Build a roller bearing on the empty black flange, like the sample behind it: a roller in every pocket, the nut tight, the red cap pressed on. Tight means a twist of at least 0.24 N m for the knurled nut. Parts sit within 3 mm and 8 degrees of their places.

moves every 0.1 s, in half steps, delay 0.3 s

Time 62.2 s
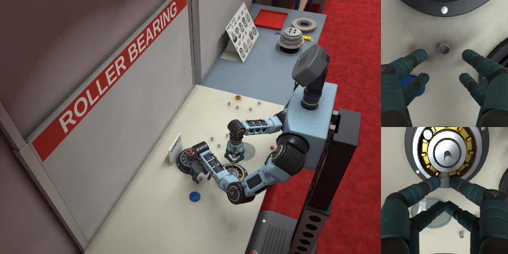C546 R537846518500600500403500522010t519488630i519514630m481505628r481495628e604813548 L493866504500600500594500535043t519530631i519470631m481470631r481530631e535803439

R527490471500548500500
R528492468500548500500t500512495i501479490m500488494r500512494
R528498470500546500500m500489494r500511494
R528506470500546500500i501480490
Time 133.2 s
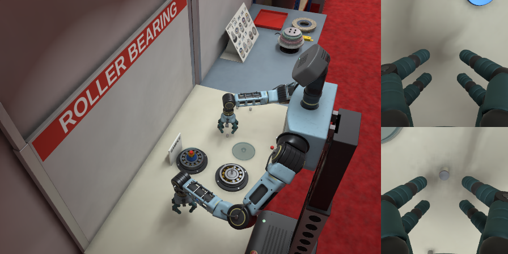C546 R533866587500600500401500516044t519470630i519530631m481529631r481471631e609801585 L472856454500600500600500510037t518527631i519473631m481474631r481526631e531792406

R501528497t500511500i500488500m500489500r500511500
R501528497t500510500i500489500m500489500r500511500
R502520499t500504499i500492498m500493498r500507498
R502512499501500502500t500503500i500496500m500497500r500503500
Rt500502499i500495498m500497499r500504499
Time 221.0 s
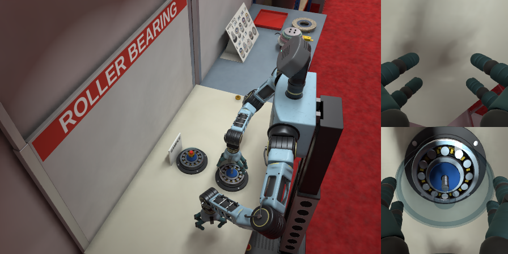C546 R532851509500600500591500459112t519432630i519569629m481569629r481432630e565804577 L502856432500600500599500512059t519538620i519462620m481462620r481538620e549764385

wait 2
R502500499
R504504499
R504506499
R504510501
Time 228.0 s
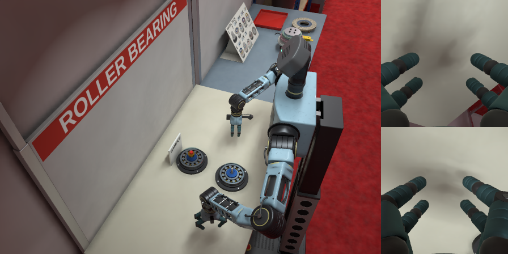C546 R544859579500600499488499401046t518469631i519531631m481531631r481469631e607786618 L502856433500600500599500512059t519538620i519462620m481462620r481538620e549764385

R518504599500548500500
R517504597502546499500
R516504597502546499500
R516504597501548502500
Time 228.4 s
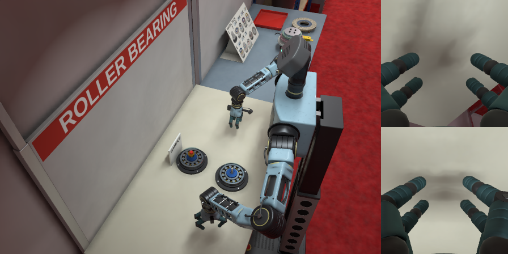C546 R546860596500600499460500408046t519469631i519531631m481531631r481469631e612776623 L502856433500600500599500512059t519538620i519462620m481462620r481538620e549764385

R516504599501548502500
R516504599500548500500
R518504599502548499500
R517504597502548499500
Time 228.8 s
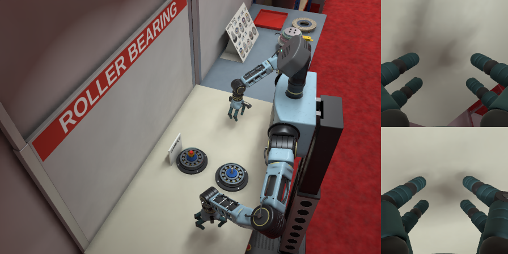C546 R549861613500600499436500423046t519469631i519531631m481531631r481469631e613767626 L502856433500600500599500512059t519538620i519462620m481462620r481538620e549764385

R517506597502546499500
R517504597502546499500
R517504597500548500500
R517504597502548499500
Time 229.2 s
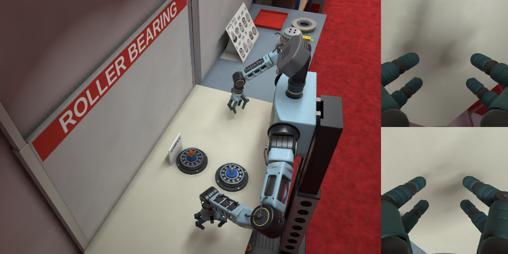C546 R551862629500600499417500444046t519469631i519531631m481531631r481469631e614763628 L502856433500600500599500512059t519538620i519462620m481462620r481538620e549764385

R517506595502548499500
R516506591502548501500
R515508581502548501500
R512512569502546499500
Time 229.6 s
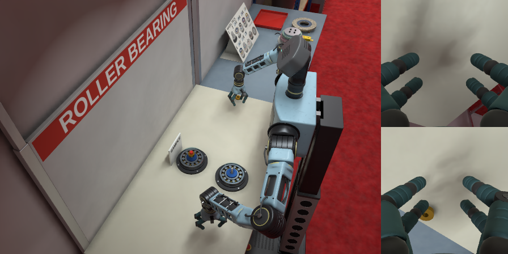C546 R554863646500600499405500469046t519469631i519531631m481531631r481469631e613764628 L502856433500600500599500512059t519538620i519462620m481462620r481538620e549764385

R509516551502542499500
R506520531502536499500
R503516518502524499500
R502510506502514499500
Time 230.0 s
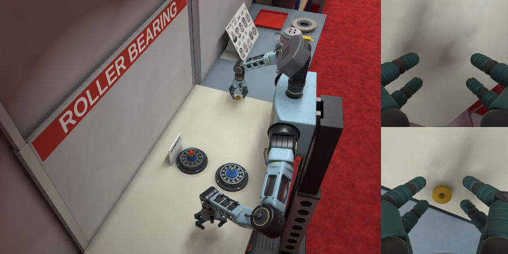C546 R556864661500600499400500497046t519469631i519531631m481531631r481469631e612770626 L502856433500600500599500512059t519538620i519462620m481462620r481538620e549764385

R502504501
hold
hold
hold
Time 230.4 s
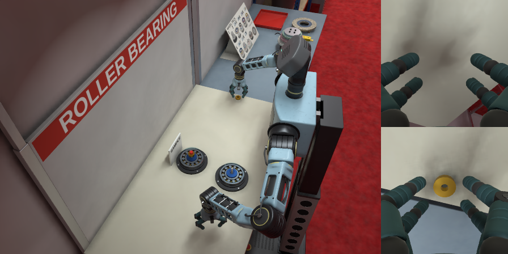C546 R557867665500600499401500513046t519469631i519531631m481531631r481469631e609774625 L502856433500600500599500512059t519538620i519462620m481462620r481538620e549764385

hold
hold
R499498498
hold
hold
R501498498
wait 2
R502512499t500505500i500495500m500495500r500505500
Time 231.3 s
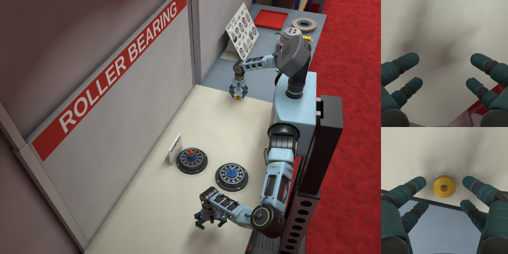C546 R557867665500600500401500514046t519469631i519531631m481531631r481469631e609775625 L502856433500600500599500512059t519538620i519462620m481462620r481538620e549764385

R502526501501498502500
R502530499t500505500i500494500m500495500r500506500
R502526499t500505500i500494500m500494500r500506500
R502516499t500505500i500494500m500494500r500506500
Rt500505500i500494500m500494500r500506500
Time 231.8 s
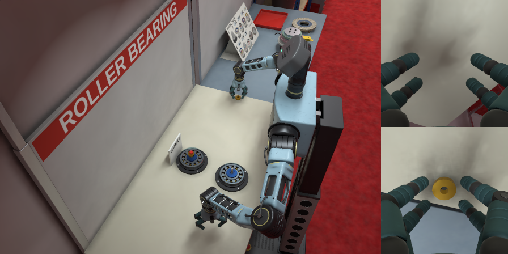C546 R557870666500600500401500514039t519473631i519527631m481527631r481472631e608776624 L502856433500600500599500512059t519538620i519462620m481462620r481538620e549764385

Rt500505500i500494500m500494500r500506500
Rt500505500i500494500m500494500r500506500
Rt500505500i500494500m500494500r500506500
Rt500505500i500494500m500494500r500506500
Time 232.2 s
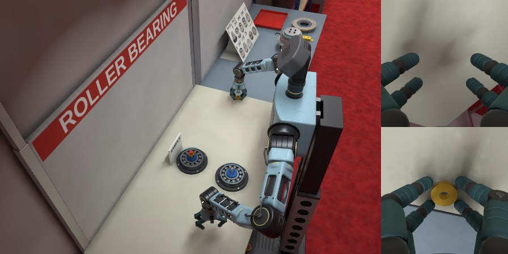C546 R557873666500600500401500513026t519479631i519521631m481521631r481479631e607779623 L502856433500600500599500512059t519538620i519462620m481462620r481538620e549764385

Rt500505500i500494500m500494500r500506500
R502500499t500503499i500495498m500494498r500506498
Rt500508496i500486494m500486494r500514494
Rt500513494i500479489m500478489r500522489
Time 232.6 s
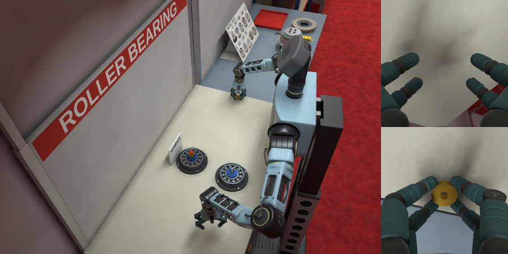C546 R557873666500600500401500513016t519483631i519516632m481516632r481484632e607779623 L502856433500600500599500512059t519538620i519462620m481462620r481538620e549764385

Rt500514493i500478488m500478488r500523488
Rt500513494i500479489r500521489
Ri500480490m500479490
Ri500480490
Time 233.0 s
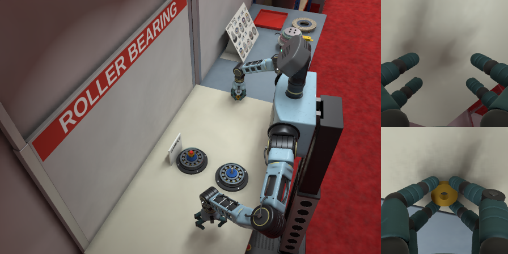C546 R557873666500600500401500513011t519486630i519513631m481513631r481487631e607779623 L502856433500600500599500512059t519538620i519462620m481462620r481538620e549764385

hold
hold
R501496498
R501492498
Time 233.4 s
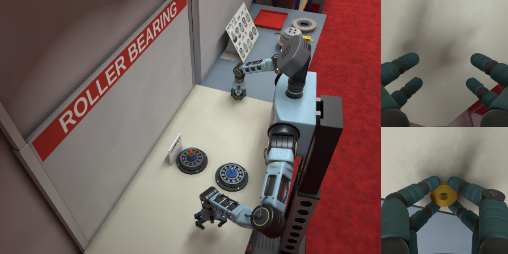C546 R557873666500600500401500513008t520488629i519512630m481513630r481487631e607779623 L502856433500600500599500512059t519538620i519462620m481462620r481538620e549764385

R502486499
R502480499500498500500
R501474498500488500500
R501468496500476500500
R501458489500464500500
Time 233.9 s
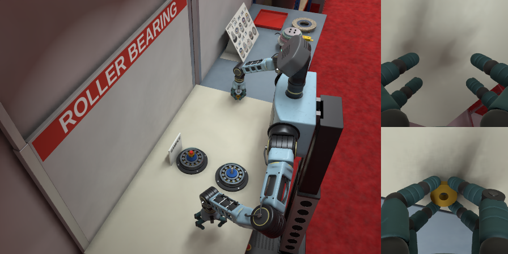C546 R557872666500600500401500513008t520488629i519512630m481513630r481487631e607778623 L502856433500600500599500512059t519538620i519462620m481462620r481538620e549764385

R499450480500456500500
R497450466500452500500
R495456452500452500500
R494468438498452501500
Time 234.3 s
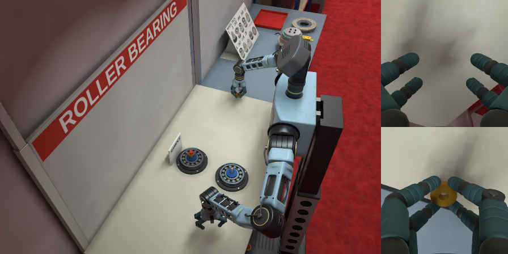C546 R557866665500600500400500499008t520488629i519512630m481513630r481487631e610774625 L502856433500600500599500512059t519538620i519462620m481462620r481538620e549764385

R492478430498452499500
R491486426498450499500
R491490426498450501500
R491492428498450501500
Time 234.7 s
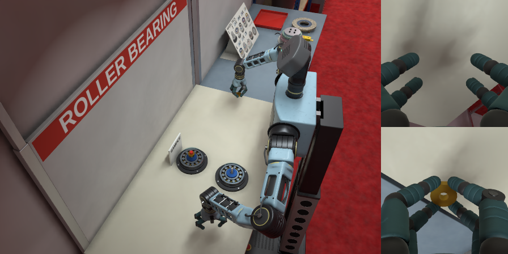C546 R555860657499600501404500471008t520488629i519512630m481513630r481487631e613764628 L502856433500600500599500512059t519538620i519462620m481462620r481538620e549764385

R493492427498450501500
R493492427500452500500
R493494425500452500500
R491492426500452500500
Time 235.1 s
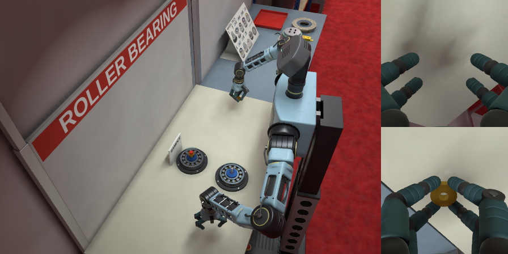C546 R554858646500600500415500448008t520488629i519512630m481513630r481487631e613758629 L502856433500600500599500512059t519538620i519462620m481462620r481538620e549764385

R491492426498452501500
R491492428498452501500
R491494428500452500500
R491492428500450500500
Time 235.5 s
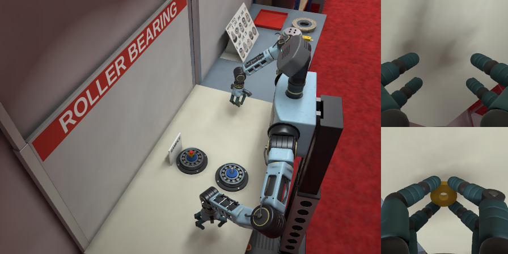C546 R552857634500600501433500426008t520488629i519512630m481513630r481487631e613756629 L502856433500600500599500512059t519538620i519462620m481462620r481538620e549764385

R491492428500450500500
R489492428498452501500
R491494428498452501500
R491494428498452501500
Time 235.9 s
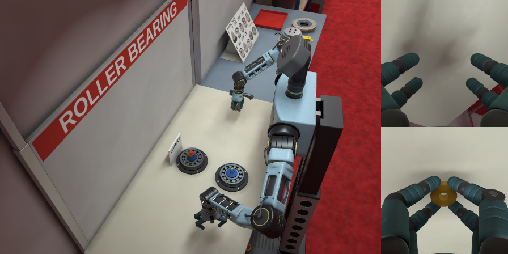C546 R550856620500600501461500408008t520488629i519512630m481513630r481487631e614758629 L502856433500600500599500512059t519538620i519462620m481462620r481538620e549764385

R491492428500452500500
R491492426500452500500
R491492426500452500500
R491492428500452500500
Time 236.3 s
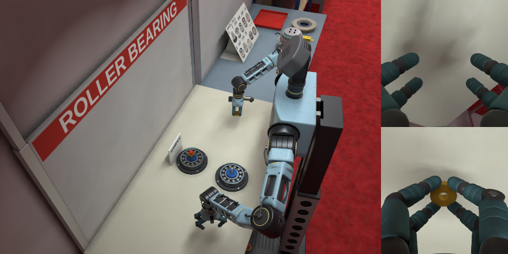C546 R548855608500600500488500401007t520489629i519511630m481511630r481487630e614764628 L502856433500600500599500512059t519538620i519462620m481462620r481538620e549764385

R491492428500452500500
R491494428500452500500
R491494428498450501500
R489492428498450501500
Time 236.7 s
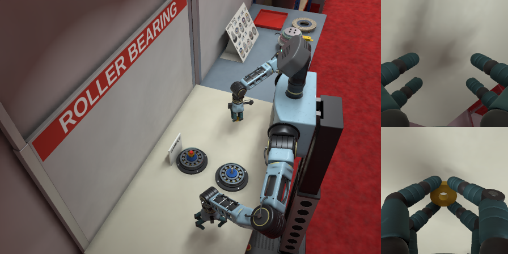C546 R546854596500600500517500401007t520489629i519511630m481511630r481487630e612771625 L502856433500600500599500512059t519538620i519462620m481462620r481538620e549764385

R489492428500452500500
R491492428501452502500
R491492428501452502500
R491494428498452501500
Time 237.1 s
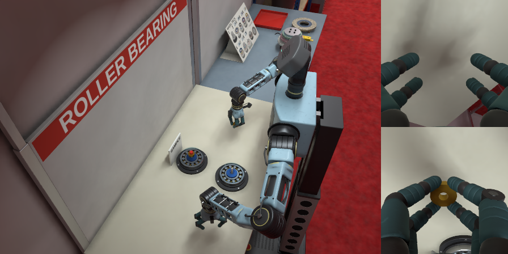C546 R544853584500600500545500410007t520489629i519511630m481511630r481487630e609779622 L502856433500600500599500512059t519538620i519462620m481462620r481538620e549764385

R491492428498452501500
R492492430500452500500
R492492430500452500500
R492492430500450500500
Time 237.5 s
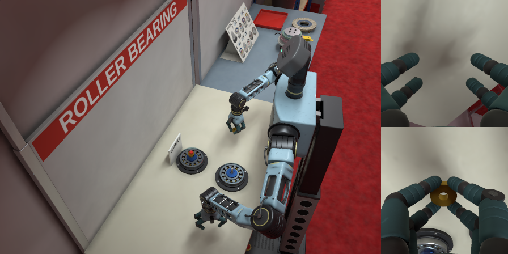C546 R543852571500600500568500427007t520489629i519511630m481511630r481487630e604787618 L502856433500600500599500512059t519538620i519462620m481462620r481538620e549764385

R491494428500450500500
R491494428498450501500
R492494430498452501500
R492492430498452501500
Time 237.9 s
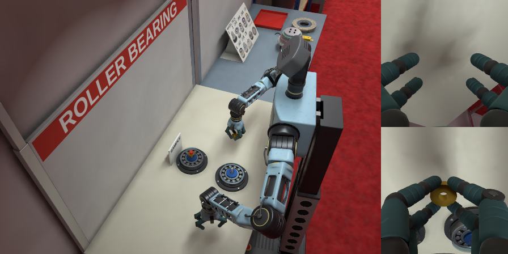C546 R541851559500600500586500449007t520489629i519511630m481511630r481487630e597793613 L502856433500600500599500512059t519538620i519462620m481462620r481538620e549764385

R492492430500452500500
R492492430500452500500e452524453
R492492430500452500500
R492492430499452502500
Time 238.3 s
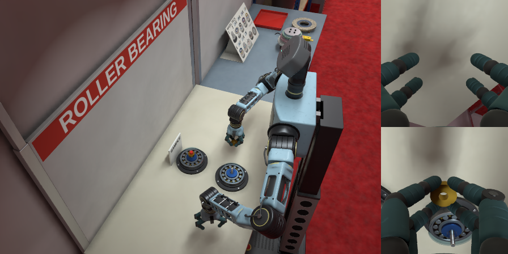C546 R539850547500600500597500476007t520489629i519511630m481511630r481487630e589798607 L502856433500600500599500512059t519538620i519462620m481462620r481538620e549764385

R492492430499452502500
R492492430498452501500
R492492430500452500500
R492492430500452500500
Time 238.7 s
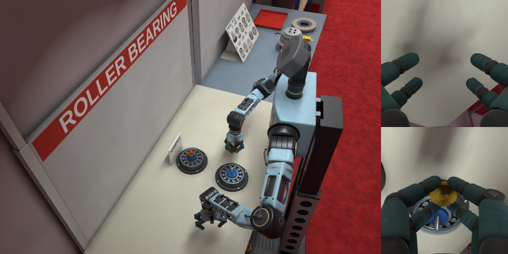C546 R537849536500600500600500501007t520489629i519511630m481511630r481487630e581801599 L502856433500600500599500512059t519538620i519462620m481462620r481538620e549764385

R492492430500450500500
R492494432498450501500
R494496438498452501500
R496502445498452501500e453484465
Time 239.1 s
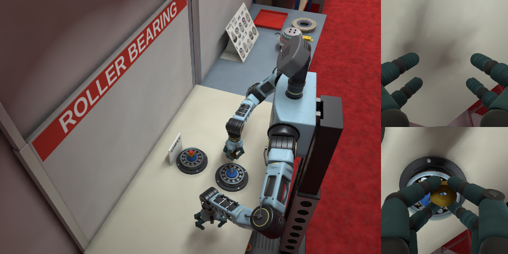C546 R535848523500600500595500532007t520489629i519511630m481511630r481487630e572802591 L502856433500600500599500512059t519538620i519462620m481462620r481538620e549764385

R497506457499454502500e454478475
R497506474498468501500
hold
R501498498498494501500
